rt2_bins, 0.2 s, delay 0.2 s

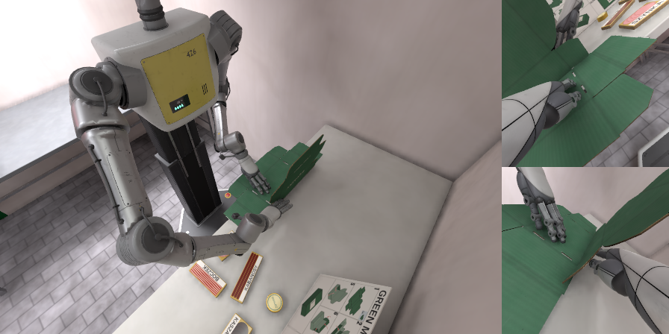R 461 12 820, 0 12 -99, -2 99 12, 39, tips 30 104 101, 29 154 106, 5 166 110, -19 156 105. L 237 128 786, 0 0 -100, -99 11 1, 40, tips 31 -105 101, 28 -155 104, 3 -169 106, -20 -156 105. Base. Camera 725 -343 1723, -45 45 -77, 75 66 -5

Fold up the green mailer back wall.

0 128 128 128 128 128 128 156 128 128 128 128 128 127 128 128 128 128 128 128 128 128 128 128 129 129 192 128 128 128 128 128 128 129 130 129 128 128 128 128 128 128
